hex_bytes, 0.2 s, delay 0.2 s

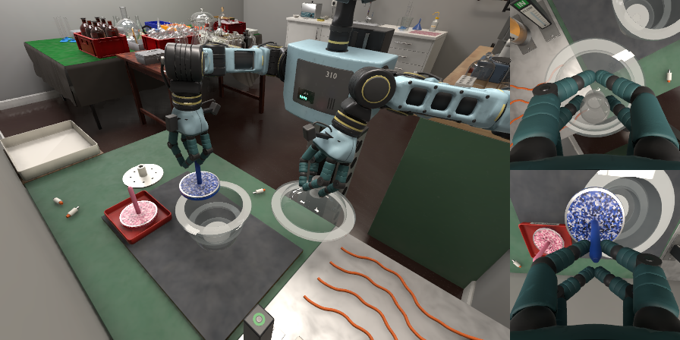R -145 353 502, -6 100 -7, 79 1 -62, 8, tips 19 -11 130, 19 13 130, -19 5 128, -19 -7 128. L 133 353 419, -35 93 -14, -36 0 93, 0, tips 19 7 129, 19 -7 129, -19 -20 131, -19 20 131. Base. Camera 602, 2 60 80, 100 -3 0

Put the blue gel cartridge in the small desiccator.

7EF86B800800800800FFF8008008008008008008008008008008008007FD7FC800800800800FFF8007C77E080085C7D38008627DE8007977DC800800800
